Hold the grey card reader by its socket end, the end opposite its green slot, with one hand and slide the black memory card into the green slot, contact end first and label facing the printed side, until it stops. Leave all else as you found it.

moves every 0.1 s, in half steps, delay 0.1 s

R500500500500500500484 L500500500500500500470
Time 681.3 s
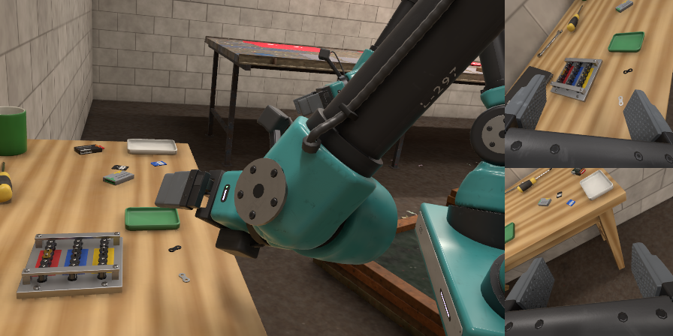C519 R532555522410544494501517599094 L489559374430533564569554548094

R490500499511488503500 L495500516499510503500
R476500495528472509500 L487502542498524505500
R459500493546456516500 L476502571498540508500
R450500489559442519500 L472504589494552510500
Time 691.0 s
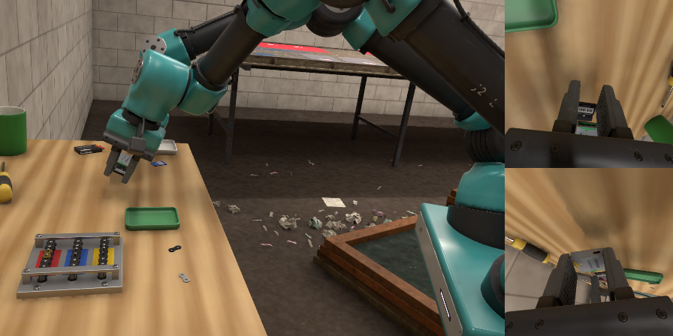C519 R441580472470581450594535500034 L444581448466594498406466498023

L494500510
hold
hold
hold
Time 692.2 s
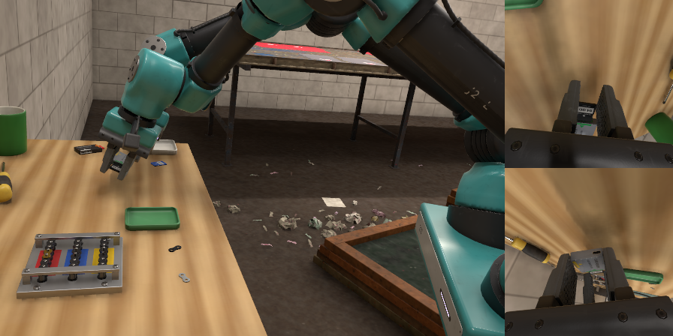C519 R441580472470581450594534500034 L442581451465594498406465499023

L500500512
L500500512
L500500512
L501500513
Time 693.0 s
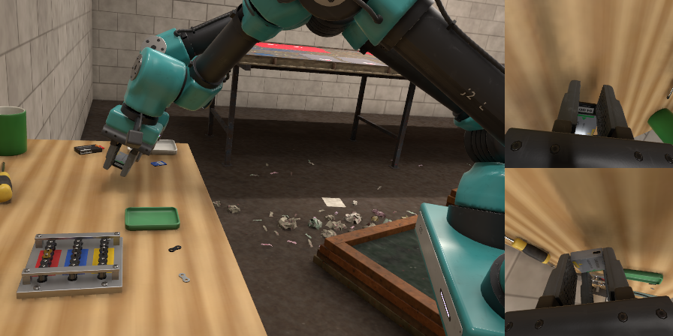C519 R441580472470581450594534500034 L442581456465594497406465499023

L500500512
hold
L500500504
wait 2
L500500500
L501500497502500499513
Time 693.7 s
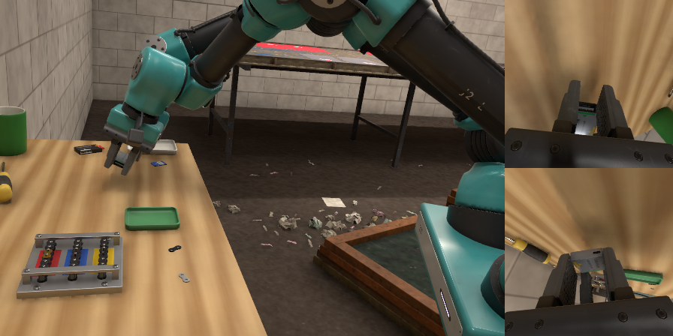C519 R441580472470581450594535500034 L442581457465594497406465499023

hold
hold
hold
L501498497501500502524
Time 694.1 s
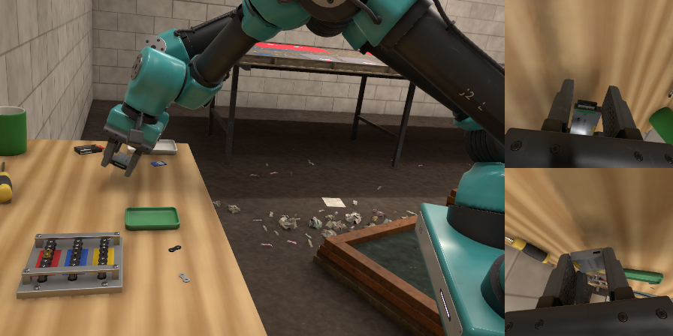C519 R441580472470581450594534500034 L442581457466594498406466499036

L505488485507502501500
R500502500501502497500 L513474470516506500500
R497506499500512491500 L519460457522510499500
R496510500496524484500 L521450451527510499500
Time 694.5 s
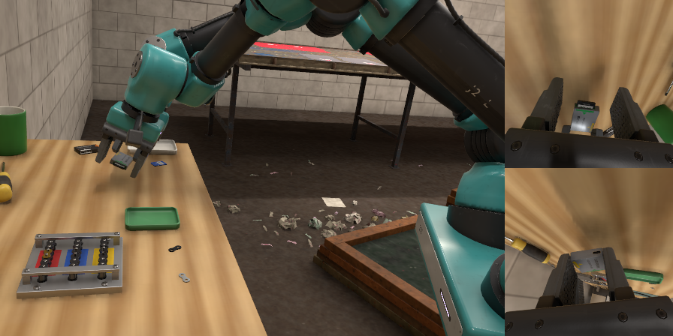C519 R441580472471581450594534500034 L444578453465594504406465499060

R497516502493536476500 L517456461522508499500
R498522501494546469500 L514468472516506500500
R500524500493550467500 L508484486509504500500
R500522500492546470500 L502496495
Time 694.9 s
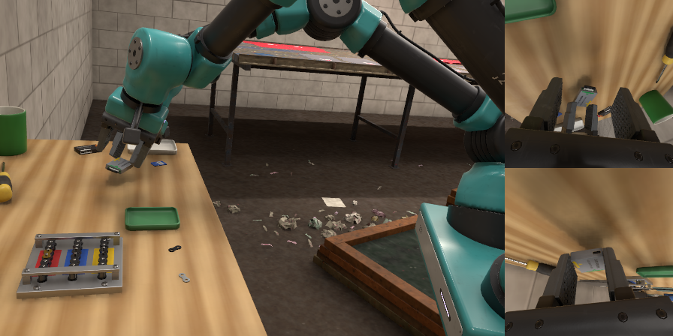C519 R441584472473585454595516473034 L447569445466592522406466499060

R498522501495530480500
R500520500
R502518499499502498500
R500510500
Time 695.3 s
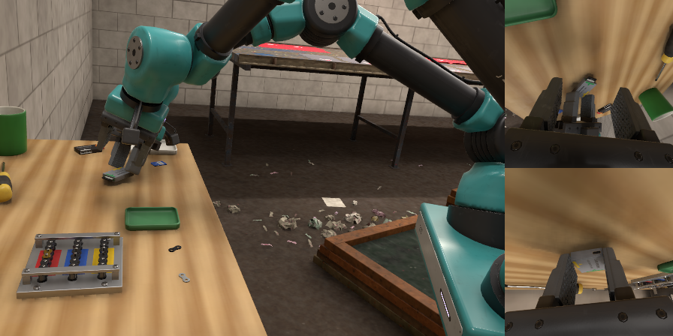C519 R441589472476587457588501452034 L448569444467591523406466499060

R500504500
hold
hold
R500502500500500500516
hold
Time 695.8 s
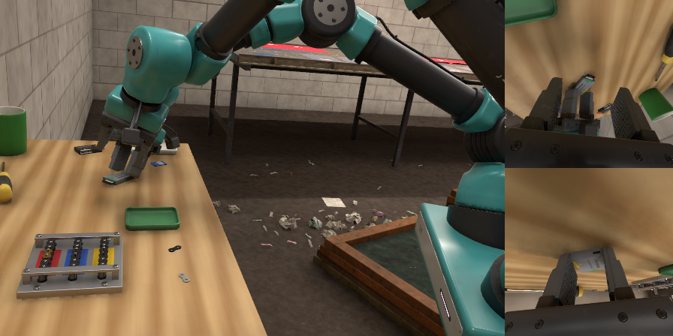C519 R441590472476587456588500452034 L448569444467592523406466499060

hold
hold
R501488506505502502500
R508468518512504505500
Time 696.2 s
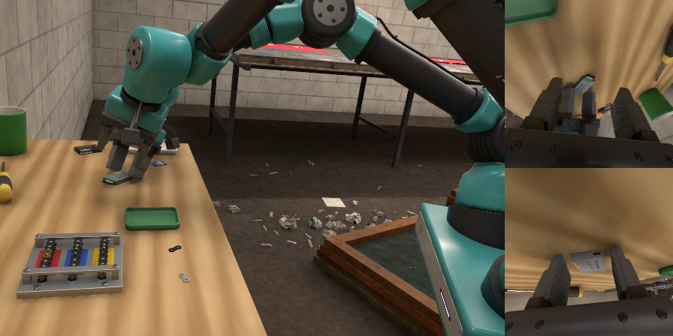C519 R441590472476587456588500452050 L448569444467592523406466499060

R517448530521508509500
R529434539528514512500
R534436536527514510500
R532448528521510509500
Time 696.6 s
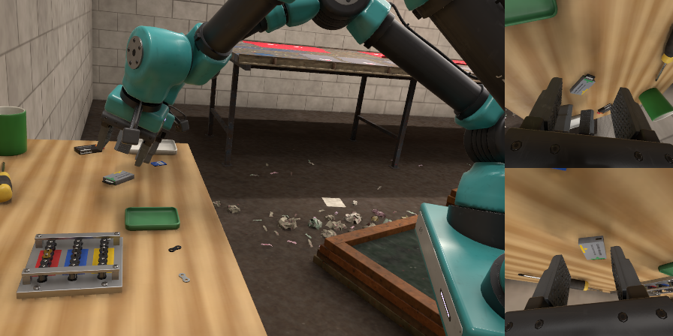C519 R445580478468590471584512447050 L448569444467592523406466499060

R521470516515506505500
hold
hold
hold
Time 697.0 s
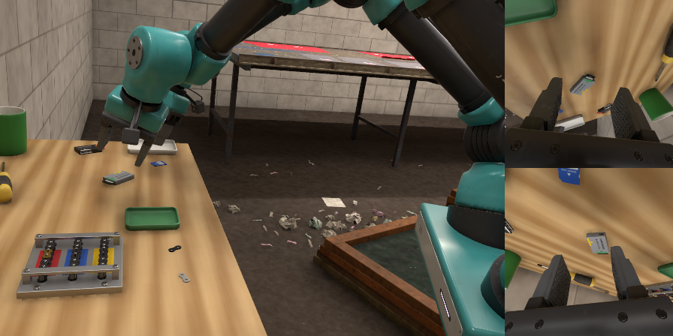C519 R449572482463591483580522445050 L448569444467592523406466499060

hold
hold
hold
hold
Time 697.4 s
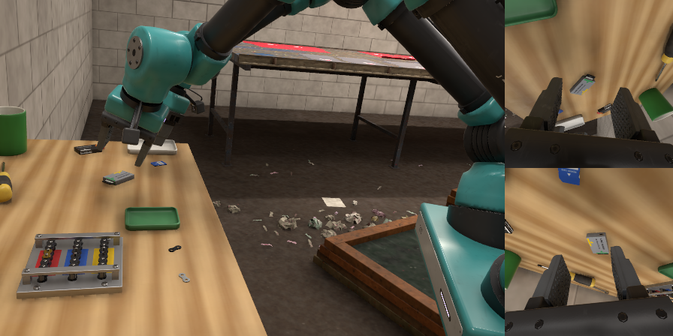C519 R449572482463591483580522445050 L448569444467592523406466499060

hold
hold
hold
hold
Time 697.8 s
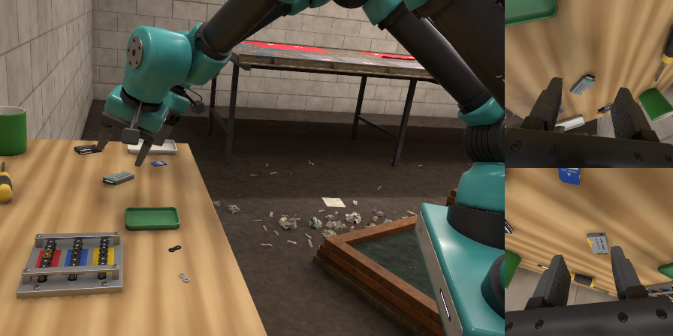C519 R449572482463591483580522445050 L448569444467592523406466499060

hold
hold
hold
hold
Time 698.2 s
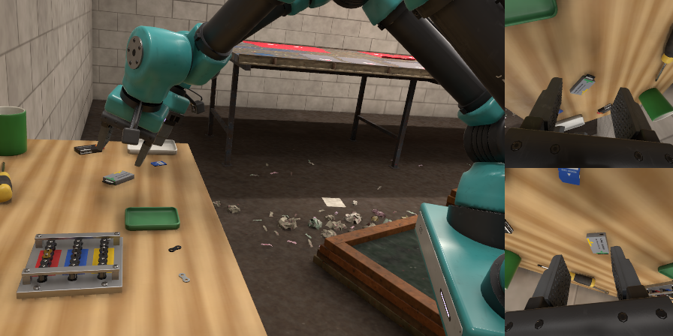C519 R449572482463591483580522445050 L448569444467592523406466499060

done
